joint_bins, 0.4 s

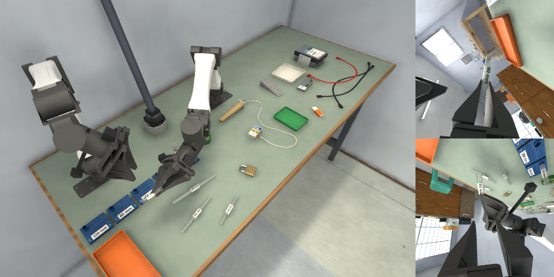R joints -12 -26 106 66 49 -56, 315 -268 243, 55 55 -63, -79 59 -17, 40. L joints 53 32 93 -23 69 40, 356 -236 160, 27 -95 -19, 65 32 -69, 13. Camera 747 -396 797, -50 46 -73, 70 71 -3

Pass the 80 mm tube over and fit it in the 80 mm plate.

127 92 107 130 127 127 150 170 139 101 168 172 79 10
